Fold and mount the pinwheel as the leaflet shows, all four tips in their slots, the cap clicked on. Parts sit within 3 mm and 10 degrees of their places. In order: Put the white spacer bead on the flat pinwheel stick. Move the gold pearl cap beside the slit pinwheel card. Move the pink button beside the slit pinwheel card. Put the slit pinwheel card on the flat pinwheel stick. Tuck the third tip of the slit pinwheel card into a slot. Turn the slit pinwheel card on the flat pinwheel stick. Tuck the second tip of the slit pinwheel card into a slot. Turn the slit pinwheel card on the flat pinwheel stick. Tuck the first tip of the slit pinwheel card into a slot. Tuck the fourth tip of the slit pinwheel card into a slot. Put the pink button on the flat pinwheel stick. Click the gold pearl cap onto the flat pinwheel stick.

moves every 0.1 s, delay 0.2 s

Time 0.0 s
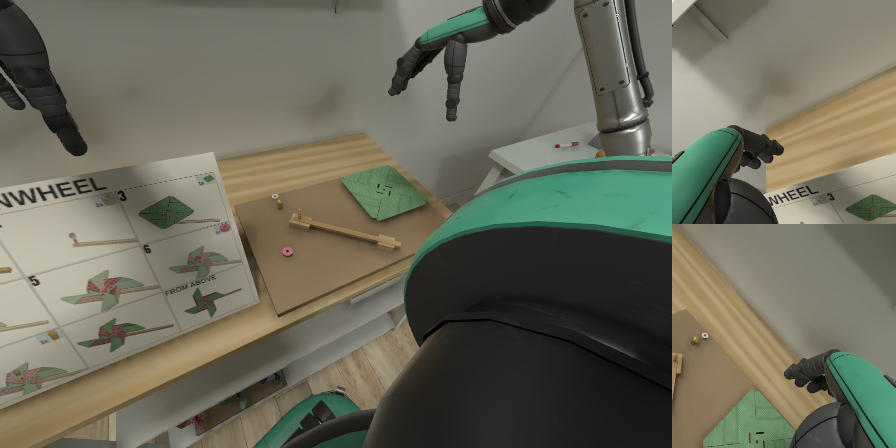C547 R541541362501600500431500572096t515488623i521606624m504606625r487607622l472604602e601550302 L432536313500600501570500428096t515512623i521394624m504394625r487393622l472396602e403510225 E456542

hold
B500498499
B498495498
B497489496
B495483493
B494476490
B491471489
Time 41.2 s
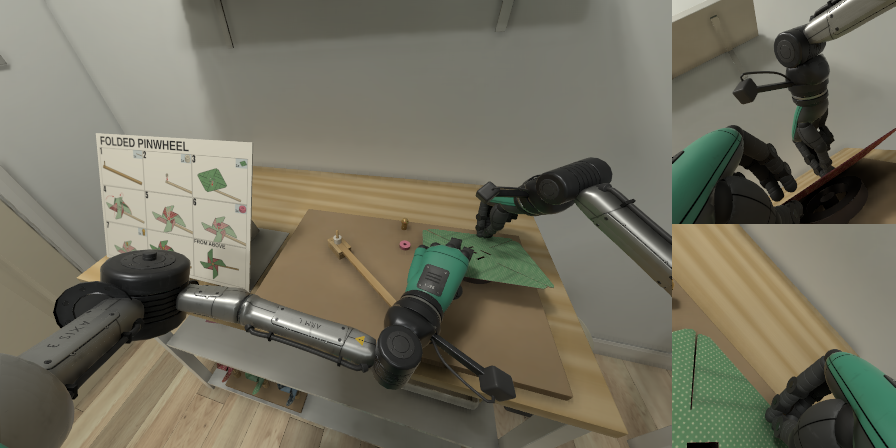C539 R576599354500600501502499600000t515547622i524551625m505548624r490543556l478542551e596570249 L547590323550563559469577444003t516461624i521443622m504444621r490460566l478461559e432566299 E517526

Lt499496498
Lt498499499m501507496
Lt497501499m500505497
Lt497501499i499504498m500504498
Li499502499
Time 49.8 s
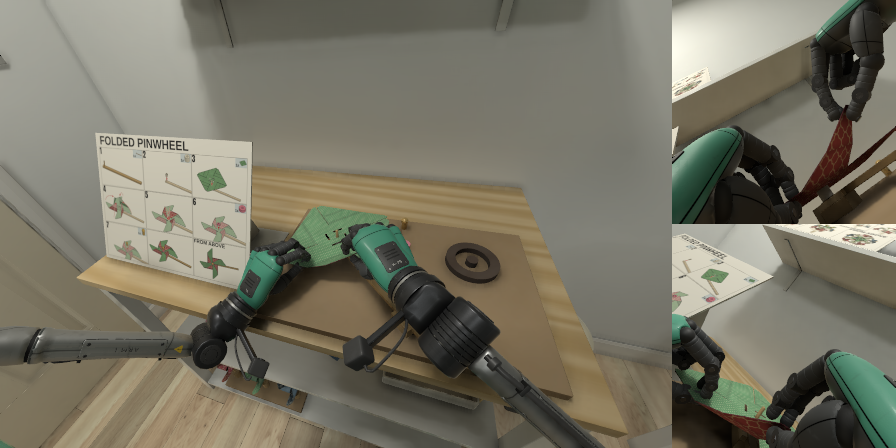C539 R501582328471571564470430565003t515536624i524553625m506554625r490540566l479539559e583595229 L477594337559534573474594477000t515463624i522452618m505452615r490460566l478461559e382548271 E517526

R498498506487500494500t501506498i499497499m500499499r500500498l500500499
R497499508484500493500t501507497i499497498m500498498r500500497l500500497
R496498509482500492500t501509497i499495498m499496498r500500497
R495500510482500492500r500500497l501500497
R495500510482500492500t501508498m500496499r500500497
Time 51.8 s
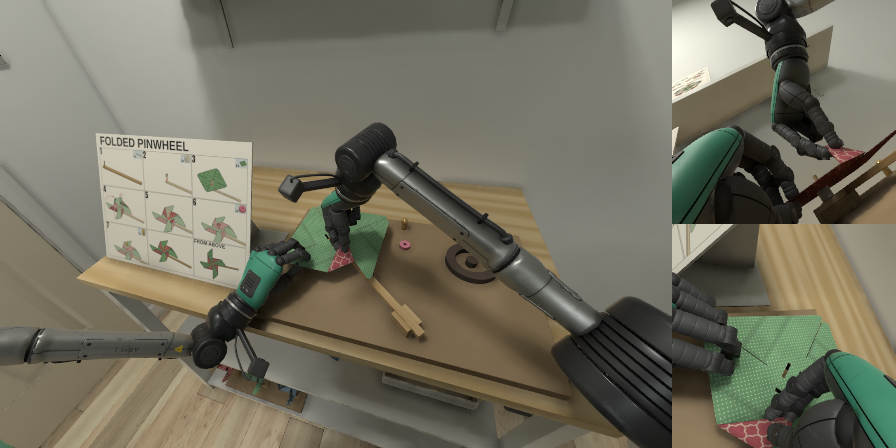C539 R497586338508598483459519589000t515539625i524551626m507552626r490542558l479541552e561562270 L477594337559534573474594478000t515463624i522452618m505452615r490460566l478461559e382548271 E517526

R500498500t500499500i500501500m500501500
R500497500501500501500t500499500m500501500e507493502
R501495499504500502500t500498500i500502500m500502500
R502492497508500504500t500498500i500502500m500502500
R503489495512500506500t500495500i500507500m500507500r500500501l500500501
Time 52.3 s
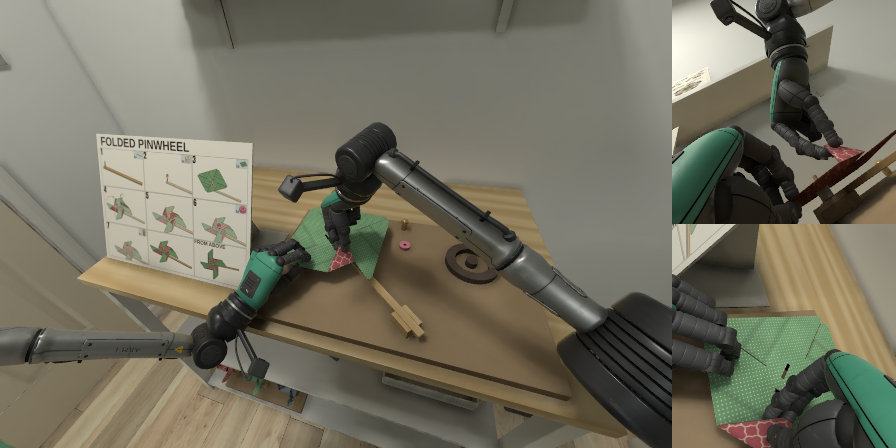C539 R496586338508598483459519589001t514537625i525553626m506553626r490542558l479541552e562561271 L477594338559534573474594478000t515463624i522452618m505452615r490460566l478461559e383548271 E517526

R503486493516500507500t500490500i500512500m500511500r500498503l500499502
R504488492517500508500t501492500i499510500r501497504l501497503
R505491490517500508500r500499505l501498503
R505495488517500508500t500500499l501498503
R505498486518500508500r500501503l500500502e521526474
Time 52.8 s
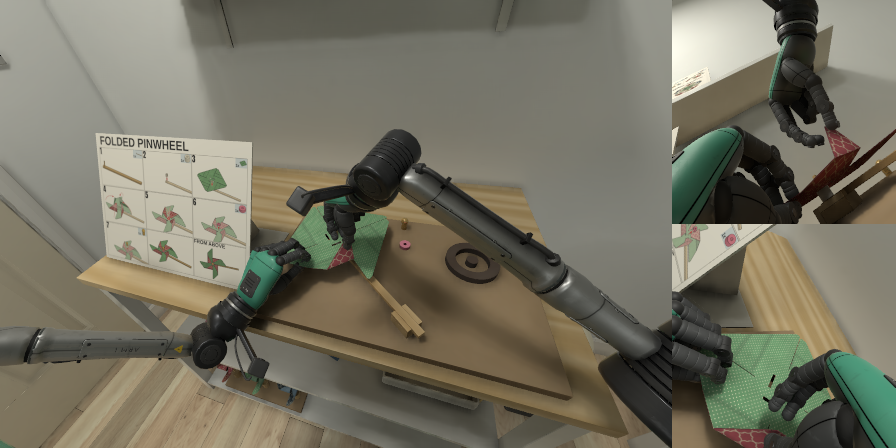C539 R497580336497600508459492591022t515527625i524565626m506565626r490539561l479539555e575568264 L477594337559534573474594477000t515463624i522452618m505452615r490460566l478461559e382548271 E517526

R505500486518500508500t500501500r500500502l500500502e519527471
R506501486517500508500r500500502
R506501487517500508500l500500501
R505502487517500508500l500501501
R505502487517500508500
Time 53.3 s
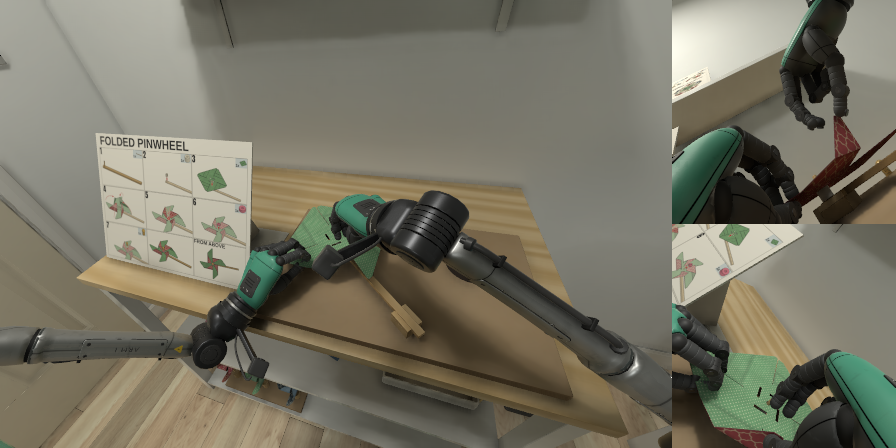C539 R499579331483591537462459583022t515528624i524566626m506565626r490540565l479538558e585580250 L477594337559534573474594478000t515463624i522452618m505452615r490460566l478461559e382548271 E517526

R505501487516500507500
R504501490513500506500l500500501
R502501494509500504500
R501501497
hold
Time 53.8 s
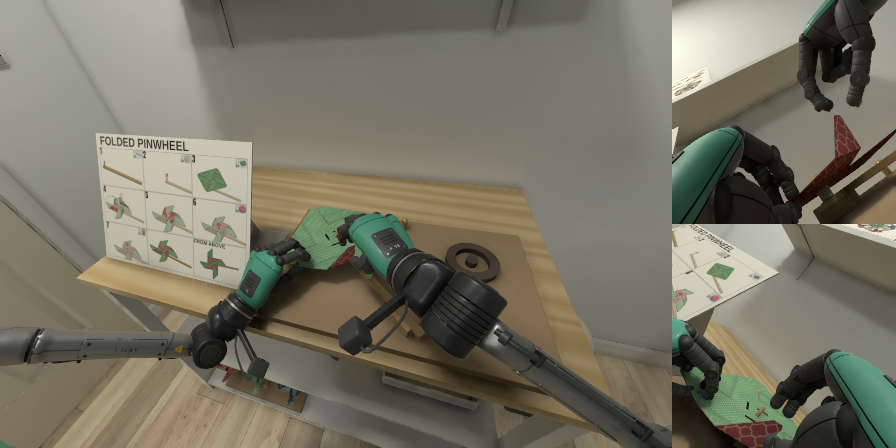C539 R501578326474577558468436570022t515528625i524566626m506565626r490540566l478539559e589587237 L477594337559534573474594478000t515463624i522452618m505452615r490460566l478461559e382548271 E517526

hold
hold
R502505498504500502500
R503510495509500504500
R503519496511500506500
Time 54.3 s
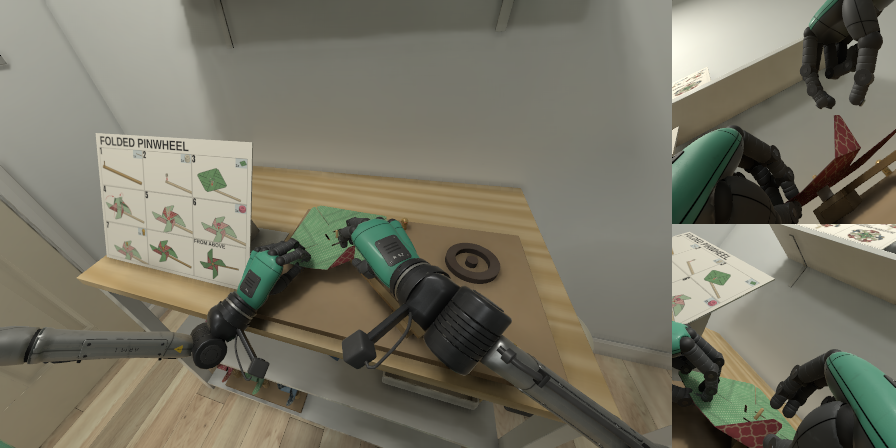C539 R502579325472573562469432566022t515528625i524566626m506565626r490540566l478539560e589589233 L477594337559534573474594477000t515463624i522452618m505452615r490460566l478461559e383548271 E517526

R500524500511500505500e488520469
R495522511508500503500e484514486
R490515519e483508504
R491512518e484505508
R494515512
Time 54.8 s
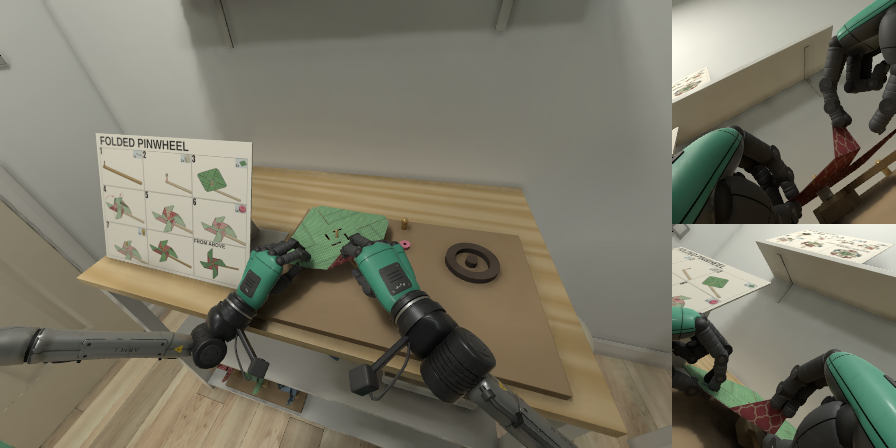C539 R500587329467561572474421555022t515528625i524566626m506565626r490540566l478539560e583597224 L477594338559534573474594478000t515463624i522452618m505452615r490460566l478461559e382548271 E517526

R495512510499500500500
R494504512498500500500
R495495512493500497500
R496489510487500494500
R497488508483500492500
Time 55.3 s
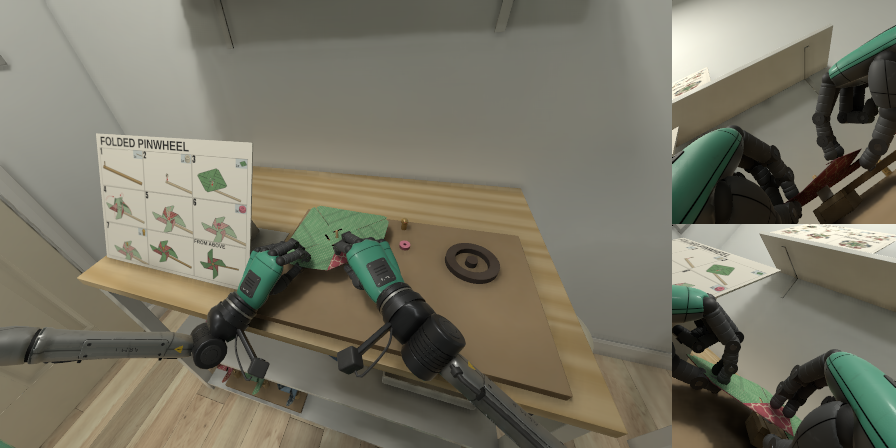C539 R497591335468564570473423558022t515528625i524566626m506565626r490540566l478539560e580597230 L477594337559534573474594477000t515463624i522452618m505452615r490460566l478461559e383548271 E517526

R497491507482500492500
R496494507482500492500
R496494508482500492500
R496496508481499491500
R496496509481499491500
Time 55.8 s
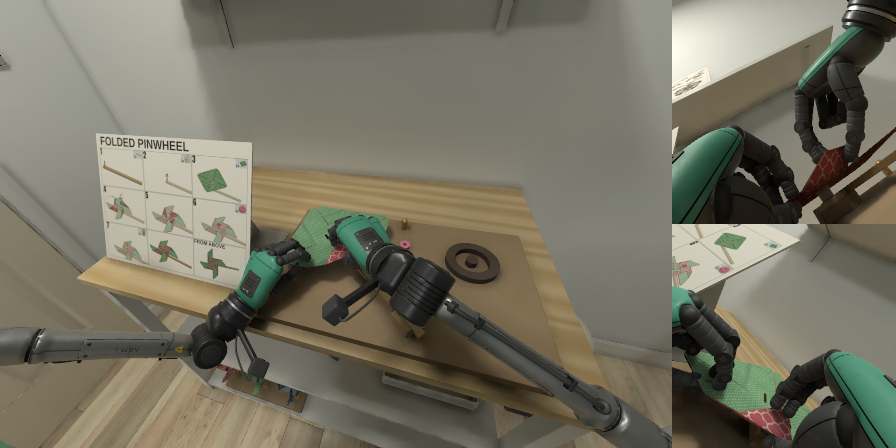C539 R496589337477584550465445576023t515527625i524566626m506565626r490540566l478539560e583585245 L477594337559534573474594477000t515463624i522452618m505452615r490460566l478461559e382548271 E517526

R496497508482500492500
R496498508483500493500t500502499
R496498506487500494500
R497498504491500496500t500503499
R499499501496500498500
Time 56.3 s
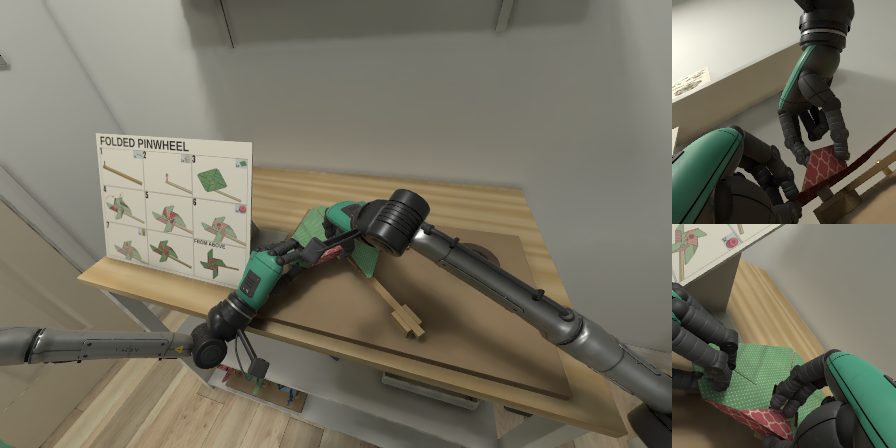C539 R495588340490597521459476588023t515527624i524566626m506565626r490540566l478539560e577573260 L477594337559534573474594477000t515463624i522452618m505452615r490460566l478461559e383548271 E517526

R500500501498500499500 L500500500500500501500
R500500500
hold
hold
R500500501497500498500
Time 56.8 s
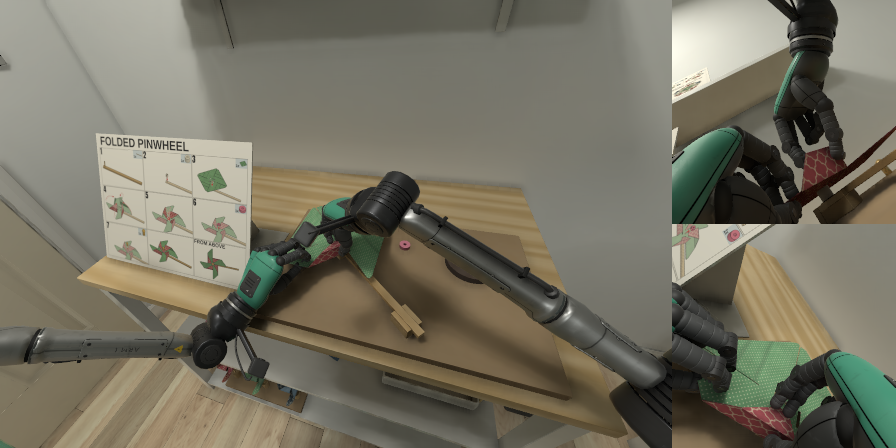C539 R494588341493599515459483589022t515528624i524566626m506565626r490540566l478539560e574570263 L477594338559534573474594478000t515463624i522452618m505452615r490460566l478461559e382548271 E517526

R500500502493500496500t501502500
R499501504489500493500
R498502504486500492500
R498501504488500494500
R498501504492500496500
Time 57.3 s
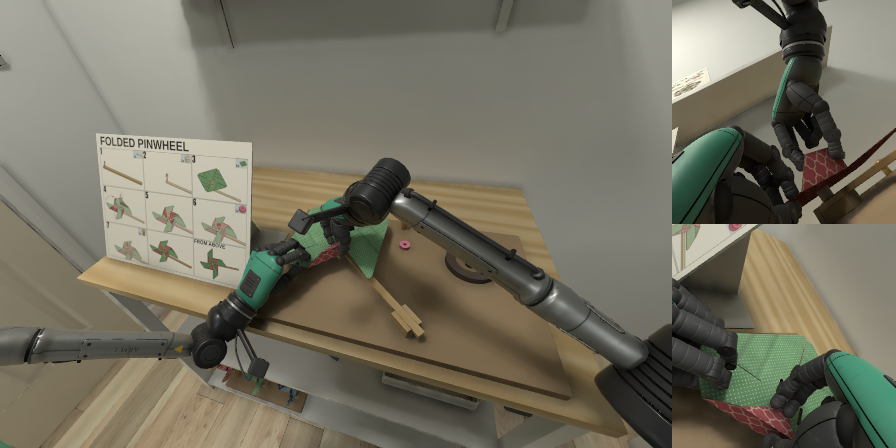C539 R494589341500600505458495591022t516529624i524566626m506565626r490540566l478539560e570567266 L477594338559534573473594478000t515463624i522452618m505452615r490460566l478461559e382548271 E517526

R498501504495500498500
R498500504496500498500t499501500
hold
R500500501500500500500m500501500
R501499498504500502500t500502500
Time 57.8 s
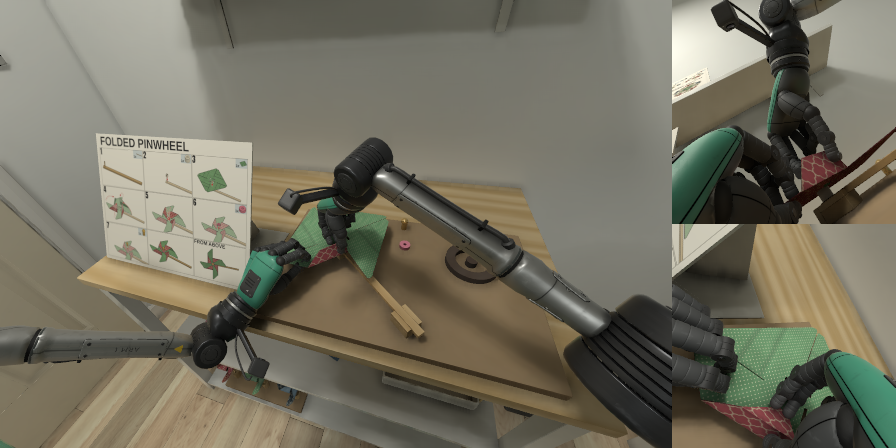C539 R494589343505600492458510590022t515528625i524566626m506565626r490540566l478539560e563562270 L477594338559534573473594478000t515463624i522452618m505452615r490460566l478461559e382548271 E517526

R502497496508500504500
R503495494512500505500e523511490
R504494493514500506500
R504495493516500507500t500499500
R503495493516500508500
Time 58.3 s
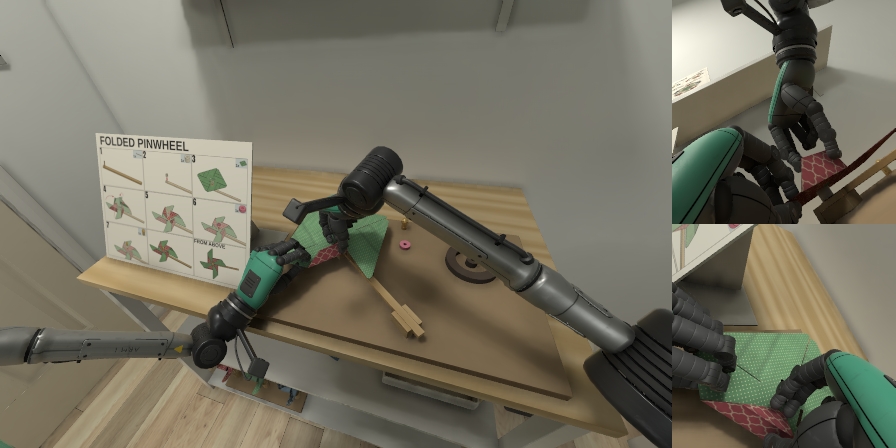C539 R494587341499600507458493590021t515529625i524566626m506566626r490540566l478539560e570565267 L477594337559534573473594478000t515463624i522452618m505452615r490460566l478461559e382547271 E517526

R503496494517499508500
R503496494516499508500
R503497494516500508500
R502496495515500507500
R501497496512500505500
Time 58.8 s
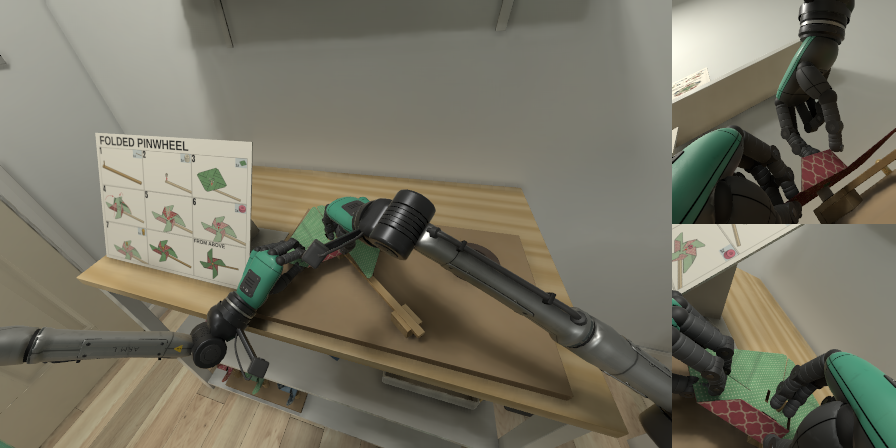C539 R495585339486593534460463584022t515528625i524566626m506566626r490540566l478539560e580575257 L477594337559534573473594478000t515463624i522452618m505452615r490460566l478461559e382547271 E517526

R501498497508500504500
hold
hold
hold
R502501495504500502500 Lt499499500i500502499m500502499
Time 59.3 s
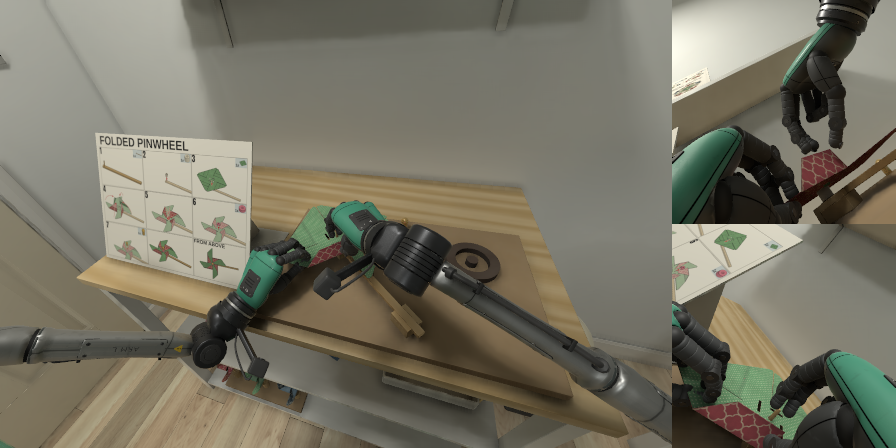C539 R496584338480587546463450578022t515528625i524566626m506566626r490540566l478539560e583579252 L477594337559534573473594478000t515463624i522452618m505452615r490460566l478461559e382547271 E517526

R505502489507500504500 L499500499499500500500t501500500i500501500m500501500
R508510484509500505500 L498500498497499500500t500501500i500499500m500499500
R510517484508500505500 L496499497494498500500t500501499i500498500m500498500
R515520491505500503500 L495499497493497500500t500501499i500497500m500497500
R522515501501500501500e517498485 L495499497494498500500t500502500i500497501m500497501
R527508513498500500500e519486498 Lt500509500i501489504m500489505
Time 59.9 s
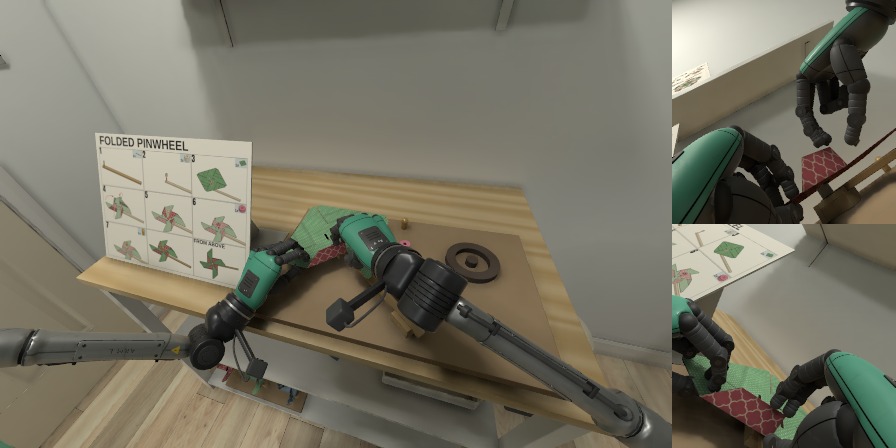C539 R498587333475580554466440573022t515528625i524566626m506566626r490540566l478539560e586585243 L476594337558537572474593474000t516465625i522450618m505451615r490460566l478461559e381547270 E517526

R530504522496500499500 L499500499499499500500i501487505m501487507
R528501528496500498500 Li501488505m501488507
R524499531496500498500 Lt499503500m501492505
R518499534496500498500 Li500496502
R513499537496500498500 Lm500497501
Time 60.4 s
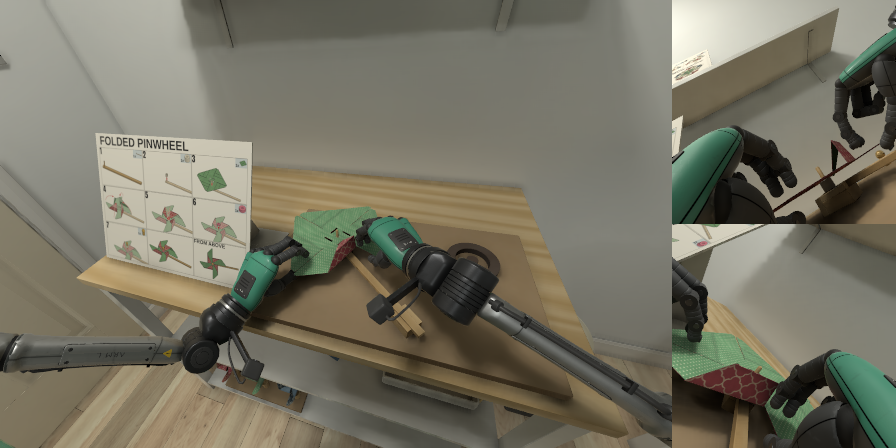C539 R512591342476582552465443574022t515528625i524566626m506566626r490540566l478539560e595578243 L474595336556541572475591468024t516474624i523435624m506436623r490460566l478461559e380545268 E517526

R506499538496500498500 Lm500498501
R501499537496500498500
R497499532497500498500
R496500524498500499500
R496500513
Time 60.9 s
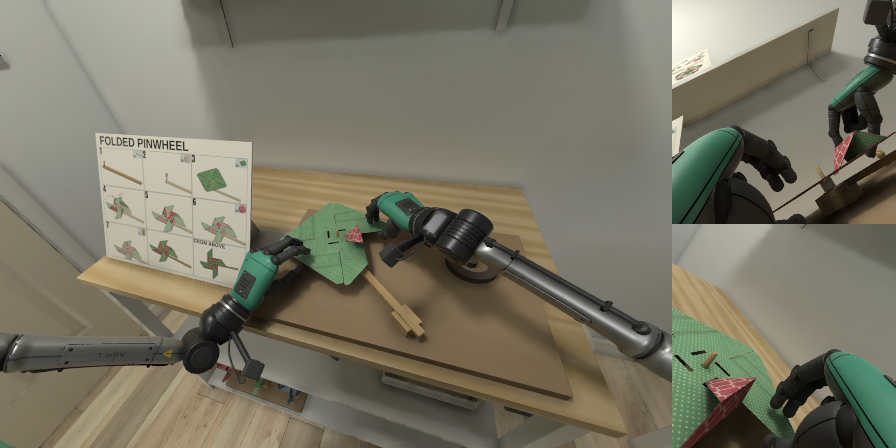C539 R516591360479587545463450578022t515528625i524566626m506566626r490540566l478539560e589569255 L474595336556541572475591468028t515475624i523432626m506432625r490460566l478461559e380545268 E517526

hold
hold
L500499500
hold
hold
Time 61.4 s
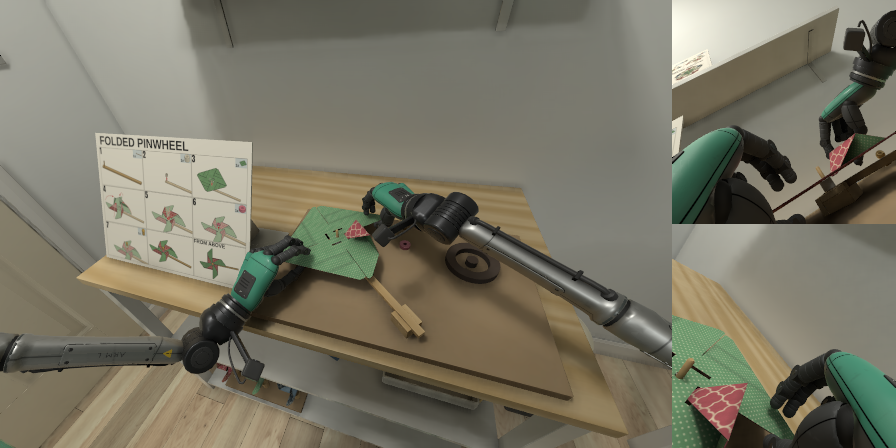C539 R515591364479587544463451579022t515528625i524566626m506566626r490540566l478539560e587568258 L474595336556541572475591468028t515475624i523432626m506432625r490460566l478461559e380545268 E517526

R506496490501500500500t500498500i500502500m500502500 Lt500497500i500503500m500503500
R511493478503500501500t500494500i500506500m500506500 Lt500495500i500505500m500505500
R515491462507500503500e529512467 Li500506500m500505500
R514492452509500505500 Lt500496500i500506500m500505500
R510494444510500505500 Lt500496500i500506500m500505500
R502497441510499505500 Li500506500m500505500
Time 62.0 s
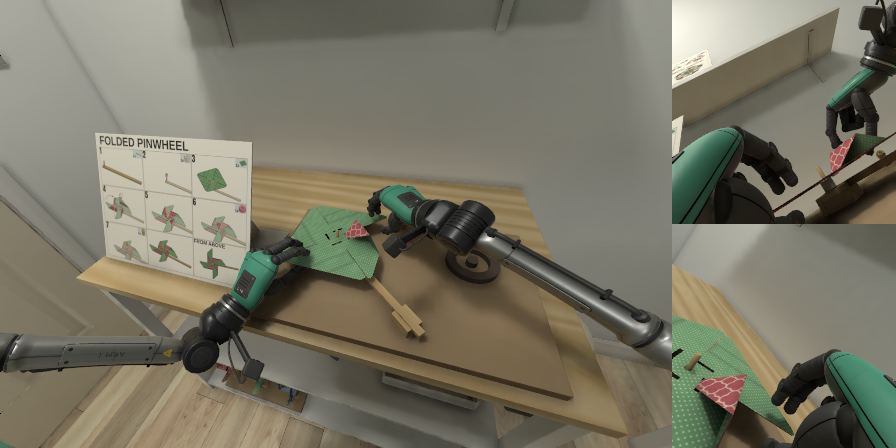C539 R518589357478585548464447577032t515524625i524570626m507571626r490540566l478539560e593570251 L474595336556541572475591468020t515471624i523437626m506436625r490460566l478461559e380545268 E517526

R489501442510499505500 Lt500496500i500506500m500505500
R477504446510500505500 Lt500496500i500506500m500505500
R469508453510500505500 L500500500t500496500i500506500m500505500
R468511462510500505500e472537461 Lt500496500m500505499
R473515479509500504500e470530470 Lt500496500m500504500
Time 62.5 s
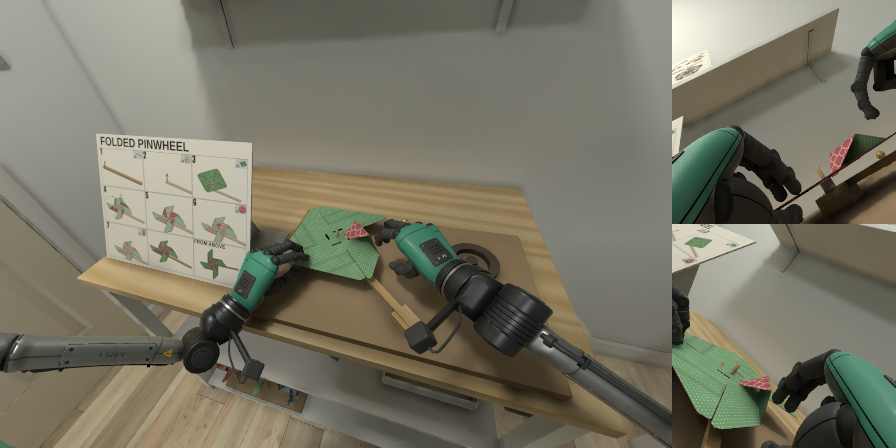C539 R515588327470571563470430565034t515522625i524571626m507572626r490540566l478539560e596589222 L474595336556541572475591468005t515465624i524447626m506444626r490460566l478461559e380546268 E517526

R481516493507500503500 Lt500497499i499504499m500501499
R490511501504500502500 Lt501493497i499506497m500502498r500499498l501499499
Lt501489496i498508497m500504497r500500497l501499497
Li498506498
Lt501488496i499504498r500500497l501500497
